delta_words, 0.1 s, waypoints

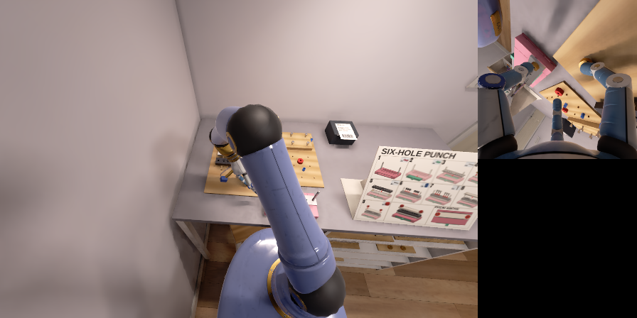R 70 644 386, 54 80 -26, 0 30 95, 83, tips 0 -50 147, 42 24 147, -43 25 146. Base. Head 5 52. Camera 703, 0 78 62, 100 0 0

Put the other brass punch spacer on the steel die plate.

R right 1 near 1 tipaway 0 open 1t500501500i502501500m500501500 B500500500 E500499
